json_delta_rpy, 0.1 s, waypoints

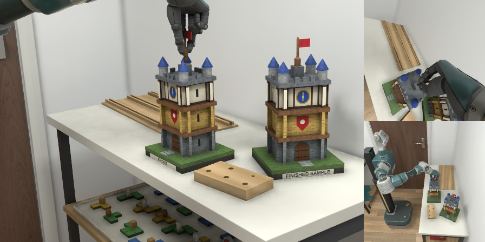R 549 -178 257, 0 0 -100, 82 57 0, 3, tips 15 38 124, 23 53 125, 6 60 125, -10 42 57, -22 41 52. Base. Camera -111 -1160 438, 53 80 -28, 83 -56 -4

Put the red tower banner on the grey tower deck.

{"arm": {"position": {"x": -1.8, "y": 1.2, "z": -1.4}, "rotation": {"roll": -2.8, "pitch": -0.8, "yaw": -0.2}, "grip": 0.00, "thumb": {"thumb_x": 0.1, "thumb_y": 7.0, "thumb_z": -2.0}, "index": {"index_x": -0.7, "index_y": -2.3, "index_z": -1.0}, "middle": {"middle_x": -0.1, "middle_y": -3.9, "middle_z": -1.2}, "ring": {"ring_x": -0.5, "ring_y": -0.4, "ring_z": 0.6}, "little": {"little_x": 0.8, "little_y": -0.8, "little_z": 0.5}}, "base": {"forward": 0.0, "left": -0.1, "turn_left": 0.0}}
